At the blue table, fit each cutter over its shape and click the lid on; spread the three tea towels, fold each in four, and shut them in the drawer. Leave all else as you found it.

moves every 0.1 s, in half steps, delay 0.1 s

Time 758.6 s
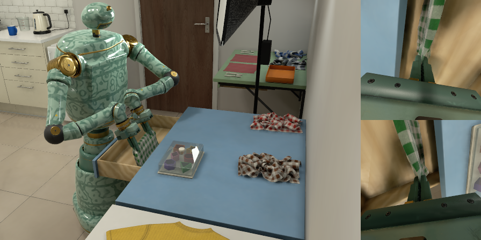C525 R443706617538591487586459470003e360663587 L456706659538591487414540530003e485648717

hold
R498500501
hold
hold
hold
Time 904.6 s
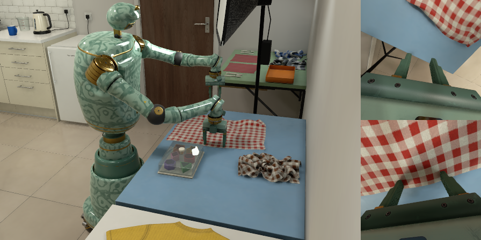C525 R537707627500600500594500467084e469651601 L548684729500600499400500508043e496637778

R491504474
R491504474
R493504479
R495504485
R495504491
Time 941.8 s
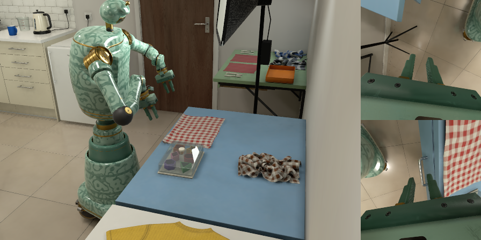C525 R461693681536593491590462478028e430658616 L483691775533594491409534522027e444640848

hold
hold
hold
hold
R499504496500500498506
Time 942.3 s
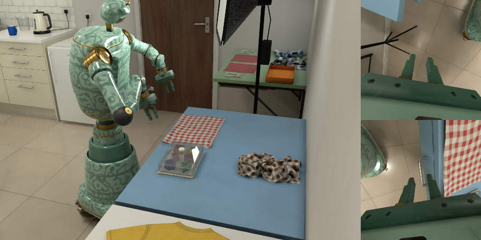C525 R462693681536593491590463478028e430658616 L483691775533594492409534522027e444640848

R499510494501500496500
R499518488502502493500
R497528480504502491500
R495534474505502486500
R497538474504502484500
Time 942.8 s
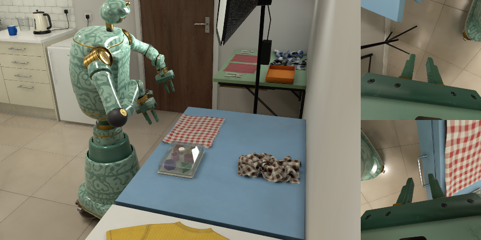C525 R461698678541591492588459477034e424658612 L483691775533594492409534522027e444640848

R497540472504502484500
R497540472504502484500
R497538474504502484500
R497536474504502484500
R500532475504500483500
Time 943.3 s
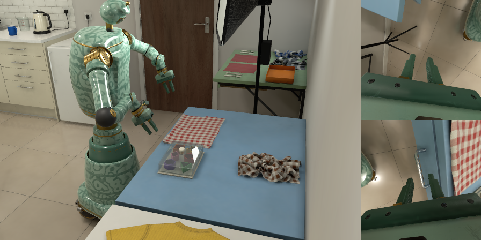C525 R461710670555584494580446473034e413653604 L483691775533594492409534522027e444640848

R501530479501496481500
R501528481501494481500
R503526481501494481500
R503524481499494482500
R504524483500496484500
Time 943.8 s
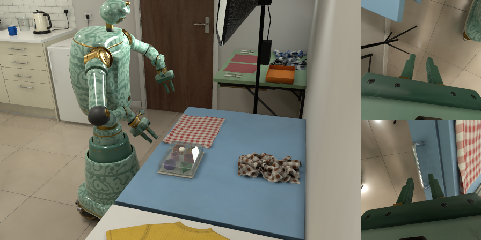C525 R461718664568573498570433476034e406650601 L483691775533594492409534522027e444640848

R509526485502496483500
R516528490500496485500
R523530494e517510508
R530530496
R531526498500500500500
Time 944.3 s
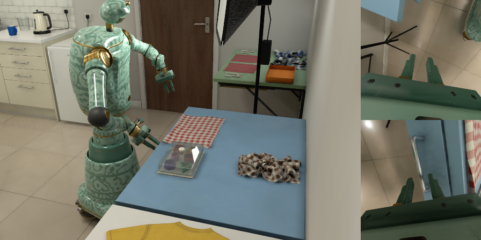C525 R465726661576565500563426478034e406651601 L483691775533594492409534522027e444640848

R525520500
R516512500
R509508502
R504504501
hold
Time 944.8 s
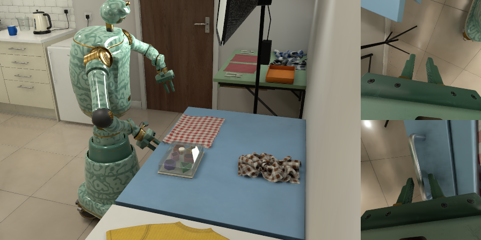C525 R470730661576565500563426478034e409654604 L483691775533594492409534522027e444640848

hold
hold
R500498498500500500495
hold
R498500500500500500495
hold
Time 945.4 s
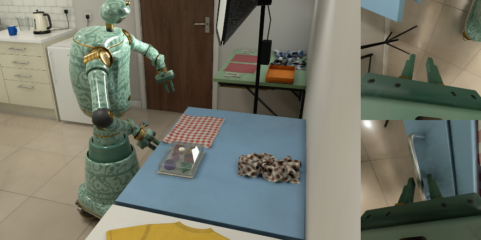C525 R471730661576565500563426478029e409654604 L483691775533594492409534522027e444640848

R500500500500500500495
R500498500
R500498500500500500495
hold
R500500500500500500496
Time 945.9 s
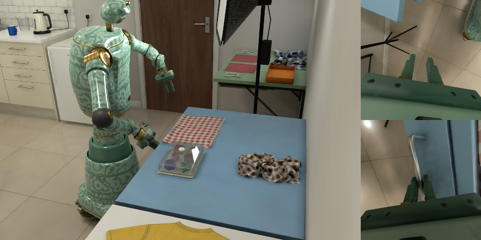C525 R470730661576565500563426478014e409654604 L483691775533594492409534522027e444640848

hold
R498500500500500500497
hold
R498500500502500500497
R498500500502500500497
R498500500502500500505
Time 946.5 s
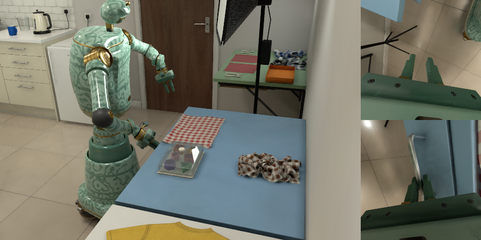C525 R471730661576565501563425479012e409654604 L483691775533594492409534522027e444640848

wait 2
R494500501
R488500503502502501500
R475500508
R462502514503502503500
R447502518
R443502521503500505500
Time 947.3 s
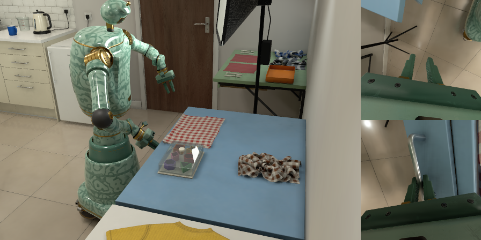C525 R469730661576565500563426478012e408654604 L484691775533594492409534522027e444640848

R443502521504500507500
R441502521
R441502521505502505500e484504502
R441502521506502507500
R441502521506500507500
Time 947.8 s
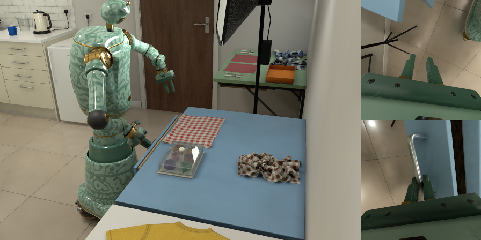C525 R457730665575567501565427477012e403656604 L483691775533594492409534522027e444640848

R441502521506500507500
R441502521506500509500
R441502521507502511500
R440502522507502511500
R441502521504500509500
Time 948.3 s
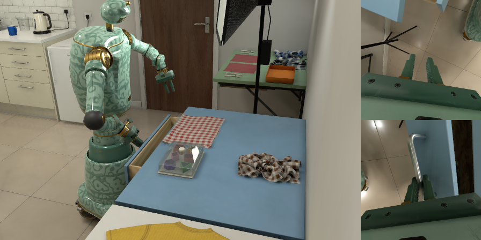C525 R445730670571570502569431476012e399657605 L483691775533594492409534522027e444640848

R441502521504500509500
R441504521506500509500e485506504
R441504521507502511500e486506503
R440504522507502511500e483506504
R440504522507500513500
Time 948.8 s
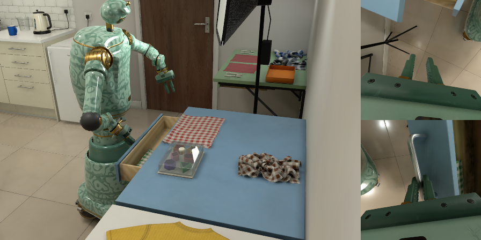C525 R433730674567574503573436475012e395659606 L483691775533594492409534522027e444640848

R440504522507500513500
R441504519507502513500
R439504520508502515500
R439504520508500515500
R440504522507500513500
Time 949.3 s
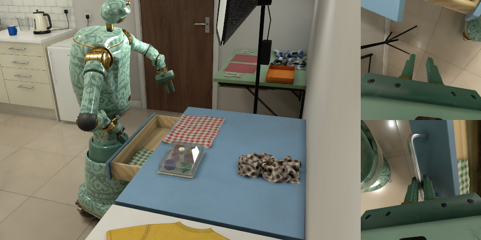C525 R421731678560580506578443473012e390660608 L483691775533594492409534522027e444640848

R441506519505502513500e485508508
R441506519505502513500e488508509
R447506518
R456506515506502509500
R466506511
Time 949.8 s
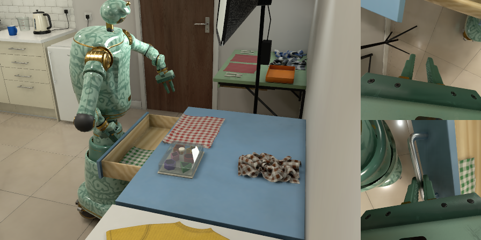C525 R410731682554584508582450472012e386661610 L483691775533594492409534522027e444640848

R473506509
R479506507503500505500
hold
hold
hold
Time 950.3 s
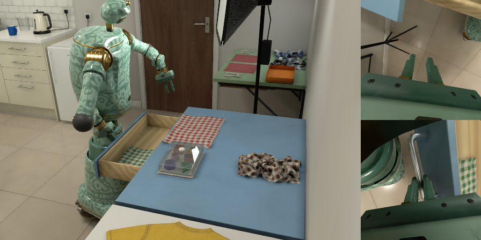C525 R407731683553585509583451471012e385661610 L483691775533594492409534522027e444640848

R488504503503502505518
R490502502
hold
hold
hold
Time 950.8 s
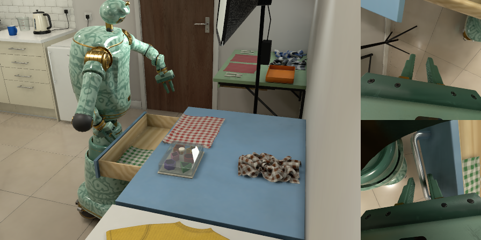C525 R405731684551586509583454470030e385661610 L483691775533594492409534522027e444640848

hold
hold
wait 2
R498492499502498500500 L500498498500498500504
R493484498504498501500 L501498496499496502505
R488474495509496504500 L504496491499494502500
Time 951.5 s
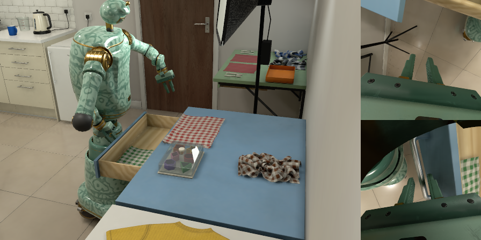C525 R405730683551586511584454470030e385660609 L483690774533594492408534521032e444640848

R484466494514494507500 L507496486499492502500
R487468491519494510500 L508494482497488505500
R492474492522494513500 L508492482495486505503
R494476491524494514500 L507492480495486505500
R494476491524494514500 L510494481495486505500
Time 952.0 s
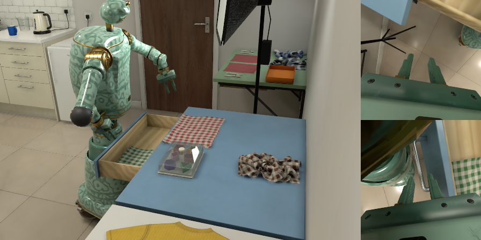C525 R402723681543587525588465468030e387650600 L485689771530595492406531512035e449642844

R494476491524494514500 L510494481495486505500
R496478493522496515503 L507492480497488505503
R498478492521498517500 L507492480497488505500
R499478490518498520500 L509492479495486505500
R503478489516498523500 L509494479495486505500
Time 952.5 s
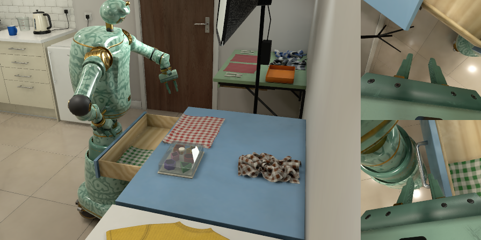C525 R401716679527584546593488467033e390633592 L488687765526596493403526498038e455645838

R505480488516500523500 L509494479497486505503
R505478488518500522500 L507494478495486505500
R508478490516500523505 L508494475495486503500
R520480489511498520500 L510494473497486505500
R529484486506494515506 L509494471499488504500
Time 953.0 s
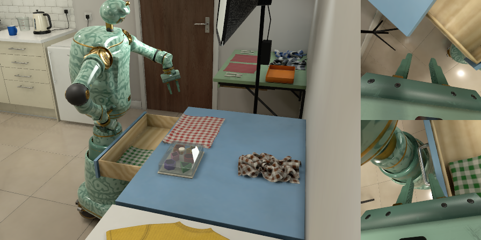C525 R403710675510581558594513467038e390620588 L490686758523597492404521483041e461646832

R544486485499492513500 L509496471499488504500
R551484483495490512500 L509498469499486504504
R558482483495488512500 L509496465500486506500
R561484480495486512505 L511496462500488506500
R563484480495486512500 L511496462499488504500
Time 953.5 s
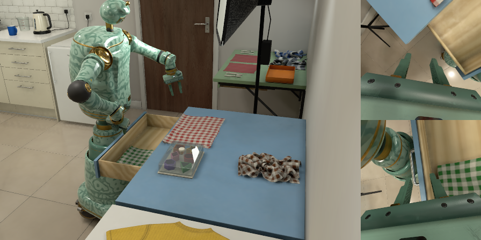C525 R418706670496582557594522474046e393616588 L493685749518598494406516471045e468645822

R560484483492486510500 L508498461497486505503
R554484486490484502500e544508503 L509498463498486507500e520502458
R551484489488480495503 L511496462500486506500e520500458
R549486489487478491500 L511496462499486504500
R546486492487478491500 L509496463499486504503
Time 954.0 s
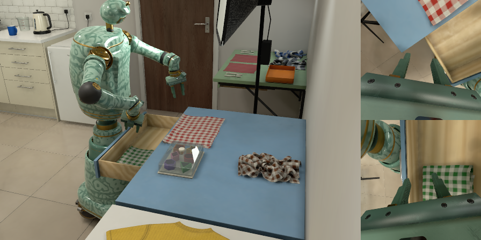C525 R434701665485587547597523488049e403618588 L496684738514599496410511459048e475645811

R546486492487478491500 L507498461500486506500
R547486492487478491504 L507498461499486504500
R547484490489478490500 L505498462497486505500
R546484492489476488500 L505498462497486503500
R546486492487476489500 L503500462499486502500
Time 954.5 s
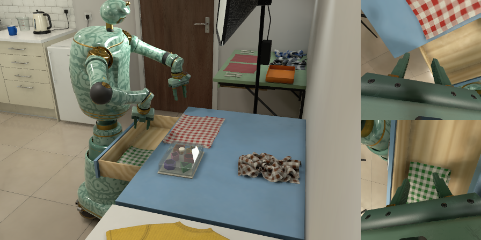C525 R447697663484593534599514507053e414620590 L498684728509600497416506446051e479643800

R547486492487478491500 L503500462500484502500
R552486493489478490500 L501500463500484502500e504500460
R555486496491476490503 L500500461499486502503
R558486500494474491500 L498502461499486502500
R560488499494474491500 L501500463499486502500
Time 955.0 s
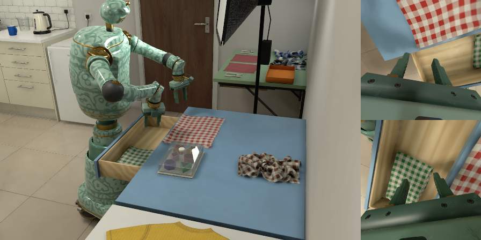C525 R461693661487597521596507528056e426619594 L498685717507600498424504435054e481642789

R560488499494474491500 L501500463499486502500
R560488501494474491500 L500500461499484502500
R562488501494474491500 L500500461498484500500
R562488501494474491500 L499502463500486500500
R562488501494474491500 L499502463500486502500
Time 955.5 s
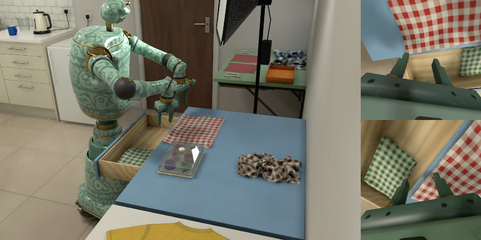C525 R478690661490599512586503551056e438619600 L499685706505600499435502424054e482640778

R562488501494476491500e535490524 L499502463499484502500
R562486501496476491500e533490525 L499504463499484502500
R562486501496474491500 L499506463499486502500
R562488501494474491500 L497508464499486502500
R562488501494474491500 L497508466500486500500
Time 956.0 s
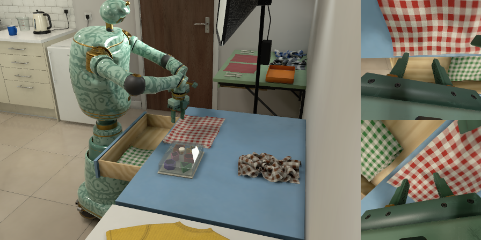C525 R495687661495600505571500571056e448617607 L499687696502600499446501416054e480639767

R563492502494474491500 L497510466500486500500
R567496503496476493500 L497512466498484500500
R571502504499476496500 L495512466499484502500
R572508506500478498500 L495512466500484502500
R572512508500478498500 L495512466500486500500
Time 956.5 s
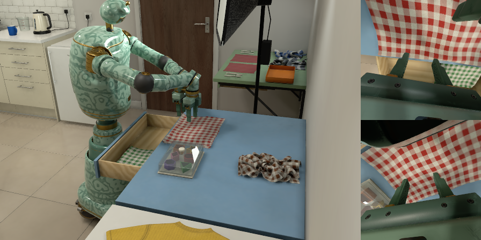C525 R514686662499600501552500586056e457618616 L498690686501600500459500409054e477638757

R574512508500478498500 L496512468500486500500
R577512509501478498500 L496514470500486500500
R575514510501476498500 L497516472498486500500
R564522506500480498500 L497524480498490500500
R549534506500486498500 L499530488
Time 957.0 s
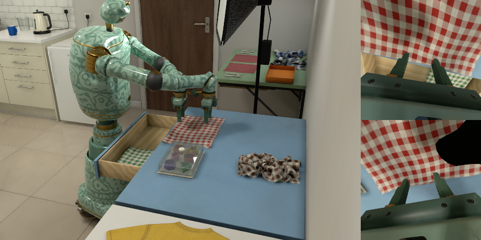C525 R534690664499600501532499595056e467623635 L497695678500600500472500404054e472637746

R528544503500492498500 L499530494
R511546501 L500526498500500500500
R502538500 L500520500
R500526500 L498512500
R500512500 L498506500
